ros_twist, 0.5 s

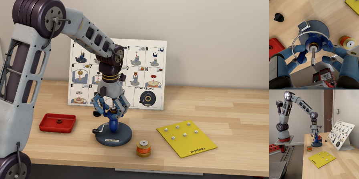R 748 -248 113, 0 1 -100, -48 -88 -1, 41, tips 18 -29 131, 18 28 131, -18 28 131, -18 -28 131. Camera -517 -414 952, 87 5 -50, 7 -100 1

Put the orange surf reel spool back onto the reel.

twist: {linear: {x: 0.000, y: 0.000, z: 0.015}, angular: {x: 0.00, y: 0.00, z: 0.00}}
gripper: {position: 0.049}
thumb: {thumb_x: 0.000, thumb_y: -0.001, thumb_z: 0.004}
index: {index_x: 0.000, index_y: 0.000, index_z: 0.000}
middle: {middle_x: 0.000, middle_y: 0.001, middle_z: 0.000}
ring: {ring_x: 0.000, ring_y: -0.001, ring_z: 0.000}
